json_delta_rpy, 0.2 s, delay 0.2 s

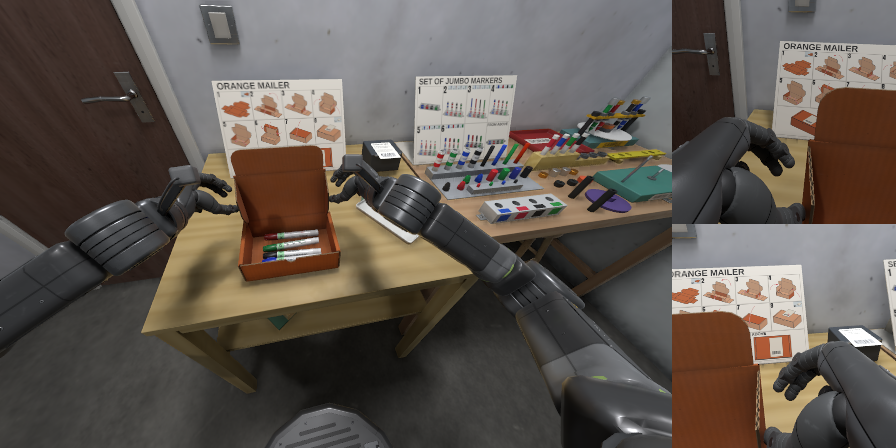R 570 -115 951, 47 52 -71, 87 -41 28, 34, tips 13 23 124, 24 72 125, 6 72 126, -10 40 66, -21 39 60. L 572 119 952, 47 -53 -71, -87 -40 -27, 35, tips 14 -23 125, 24 -72 125, 6 -72 125, -10 -40 66, -22 -39 59. Base. Head -12 36. Camera 159 -18 1267, 68 -17 -71, -21 -98 3

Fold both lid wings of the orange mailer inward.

{"right": {"position": {"x": 4.6, "y": 5.8, "z": -2.2}, "rotation": {"roll": 5.2, "pitch": 4.4, "yaw": 12.0}, "grip": 0.38, "thumb": {"thumb_x": 0.6, "thumb_y": -1.0, "thumb_z": 0.5}}, "left": {"position": {"x": 4.9, "y": -5.2, "z": -0.8}, "rotation": {"roll": -4.9, "pitch": 4.7, "yaw": -12.2}, "grip": 0.38, "thumb": {"thumb_x": 1.2, "thumb_y": 0.6, "thumb_z": -0.4}}}
